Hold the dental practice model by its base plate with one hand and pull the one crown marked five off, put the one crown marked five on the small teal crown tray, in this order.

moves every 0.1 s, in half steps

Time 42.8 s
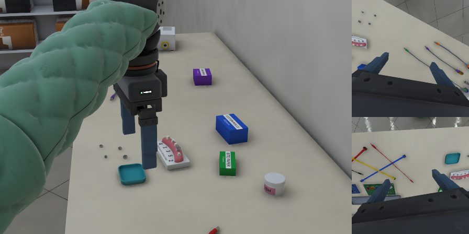C525 R485590408500600500466500594110e443555291 L458585549500600500466500594110e351550613

R497498501500500500460 L497498501500500500466
R500498509500508500460 L503502495499504497500
R502500524500520500460 L511508485498512495500
R508504543500530500460 L519514474496524491500
R511506559500538500460 L527522465493532487500
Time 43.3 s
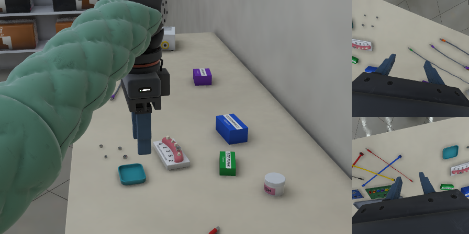C525 R487591414499600500482500598035e446553294 L462588545504600498478503597076e353551613

R512508564500540500478e539478561 L531526460492536486500
R512508569501540498500e537474564 L532526456492536486500
R512508569501540498500e538476567 L532524456493536484500
R510510568500540500500e537478569 L530526455493538484500
R511510566500540500500 L529526457493538484500
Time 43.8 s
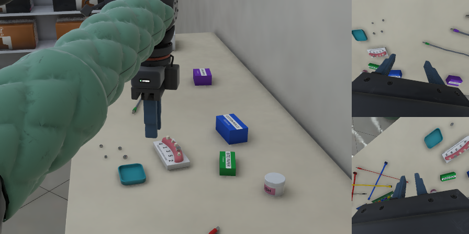C525 R490594431499600500518501598024e454547309 L470595533514598488512510599076e359557612

R511512566501540498500 L529528457493536484500e531532494
R511512566501540498500 L529526457493536484500e532530493
R512514564500540500500 L529526457493536484500e532532493
R512514564500540500500 L529528457493536484500e532536493
R512516564501538498500 L528528458493536484500
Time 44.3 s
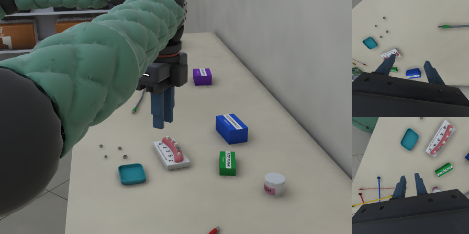C525 R494599449499600499552501585024e461542325 L479603522522595476545512589076e365564611

R512518564501538498500 L526530457492536486500
R512518564501540498500 L524530456492536486500
R511520561500540500500 L524532456493536484500
R511524561500540500500e523498573 L523532458493538484500
R510528560501540498500e522500572 L523534458493538484500
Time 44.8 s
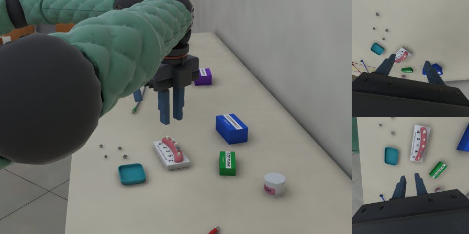C525 R498605466499600499579501561024e466540342 L486612511523590462573510567076e373574609

R509528558501538498500e519502568 L520534461493536484500
R509534553501538498500 L518536460493536484500
R509540549501540498500 L517538461492536486500e532548484
R508544539500540500500 L514540467492532486500
R505542528502538501500 L511534472493528487500
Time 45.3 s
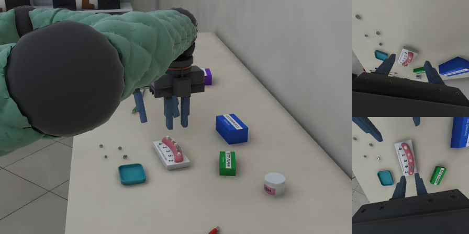C525 R500616478499600499596501530024e470540356 L491623502520584449591503541076e379585606

R503534515503532499500 L506526478496524491500
R500526504501522498500 L503516483497516494500
R498514499501512498500 L499508493498508495500
hold
R498498499500500500500
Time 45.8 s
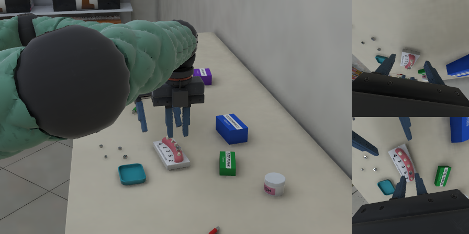C525 R501621480500600500599500515024e471542359 L491627500518582446595500531076e380591605

hold
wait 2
R499496497
R497494496 L497494496
hold
hold
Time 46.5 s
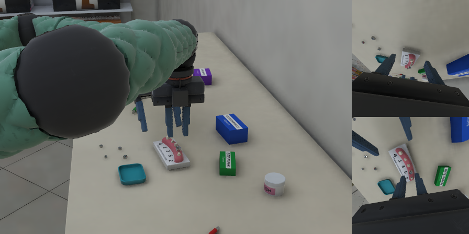C525 R501621480500600500599500516024e471542359 L491626499518582446595500531076e381591605

hold
R500508496 L502508488
R503522495e509516512 L506520478
R503534495 L507532472
R499536497 L507532472
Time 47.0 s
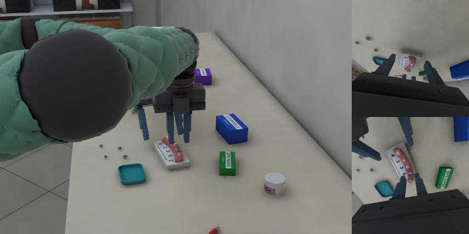C525 R501626479500600500599500516024e471543359 L493631495518582446595500531076e383592604

R497530498 L506526478
R498514499 L502512488500500500500
hold
hold
L498498499500500500468
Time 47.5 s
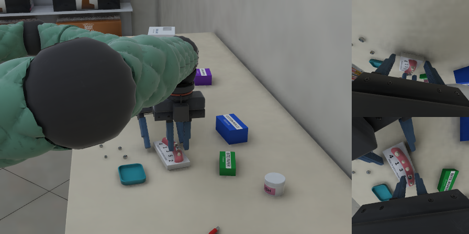C525 R501629479500600500599500516024e472545359 L493634493518582446595500531076e385594602

R498498499
hold
hold
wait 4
R498498499501500498493
R498500499501500498476
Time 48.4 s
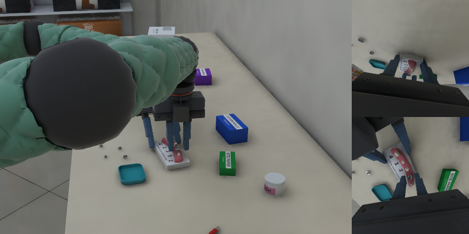C525 R501630479500600500599500516024e472545359 L493635493518582446595500531055e385595602

hold
hold
hold
R499496497
R499494497
R499490497
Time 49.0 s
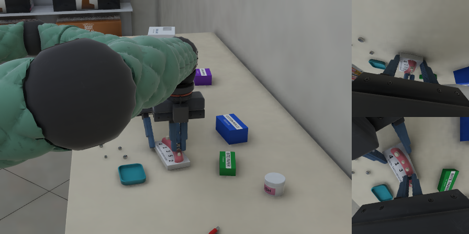C525 R501629479500600500599500516010e472546359 L493635493518582446595500532055e385595602

R498484499
R498480499
R498476499
R498478499
R498484499
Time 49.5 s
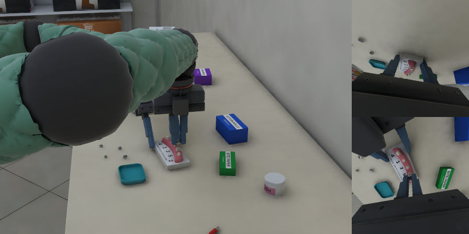C525 R501625479501600500599499516010e471544358 L493635493518582446595500531055e385595602

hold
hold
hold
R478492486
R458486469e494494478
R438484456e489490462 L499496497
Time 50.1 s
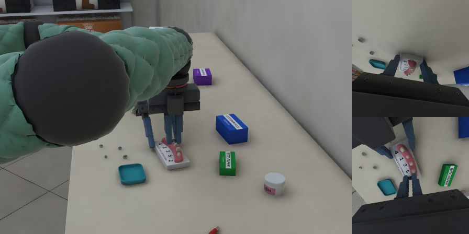C525 R498624478501600500599499516010e470542355 L493635493518582446595500531055e385595602

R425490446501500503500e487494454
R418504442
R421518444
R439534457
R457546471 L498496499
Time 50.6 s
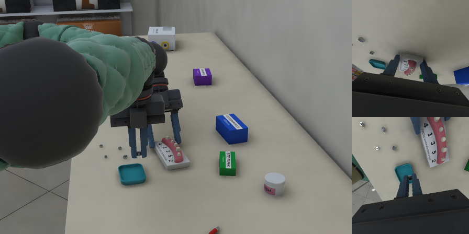C525 R479627464500600501599500516010e466541341 L493635493518582446595500531055e385595602

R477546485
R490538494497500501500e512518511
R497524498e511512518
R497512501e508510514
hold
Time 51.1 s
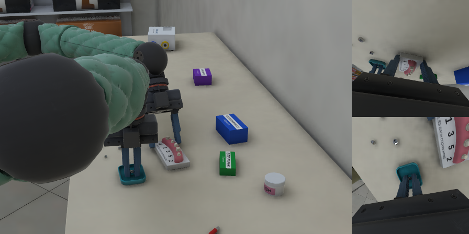C525 R476635462499600499599501516010e468544341 L493635493518582446595500531055e385595602

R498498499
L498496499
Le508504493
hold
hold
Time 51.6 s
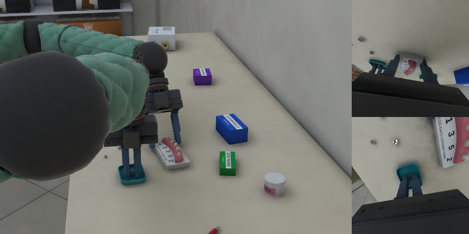C525 R476636462499600499599501516010e468543341 L493635493518582446595500531055e385594602

hold
hold
R498496499500500500510 L498496499500500500515
R498498499500500500507
hold
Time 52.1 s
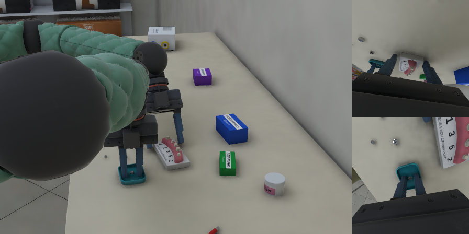C525 R476636462499600499599501516020e468544341 L493635493518582446595500531070e385594602

hold
R497484501 L496486503
R497462501 L495464509
R498434499501500498523 L494434515
R497408498e485468494 L491408520e496468503
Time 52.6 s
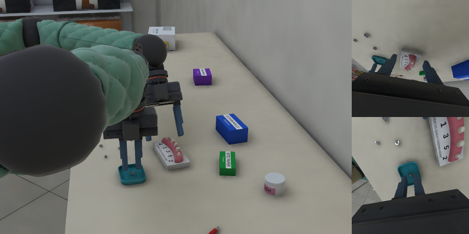C525 R476629462500600499599500516018e467541340 L493628495518582446595500531070e384592603

R497400498e484466496 L489404524e495464504
R498408499e488472500 L490410522e496468503
R500438500e495486504 L494442515e501484498
R500468500e501496507 L499470506e506494497
Re504504509
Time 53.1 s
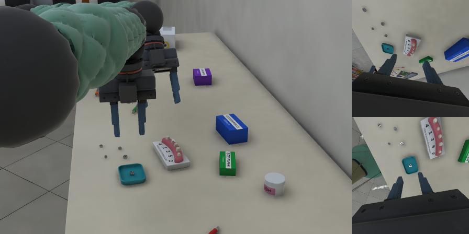C525 R476611462500600500599500516040e462534338 L491610499518582446595500531070e382584604

hold
hold
hold
L497496498
R497498501 L497496498
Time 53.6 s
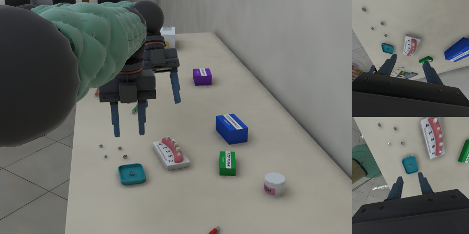C525 R476611462500600500599500516040e462533338 L491610499518582446595500531070e382584604

hold
hold
hold
hold
hold
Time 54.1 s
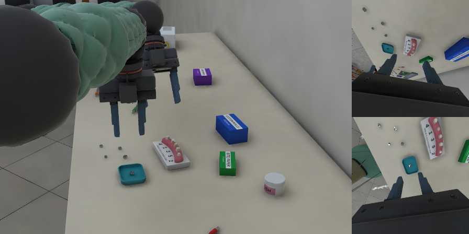C525 R475611462500600500599500516040e462533338 L491610499518582446595500531070e382584604

hold
hold
hold
hold
hold
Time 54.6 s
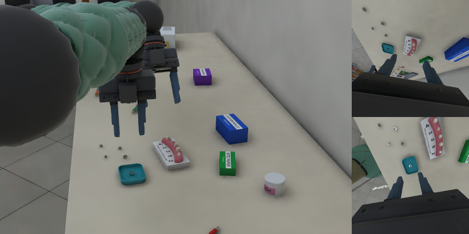C525 R475611462500600500599500516040e462533338 L491610499518582446595500531070e382584604

done
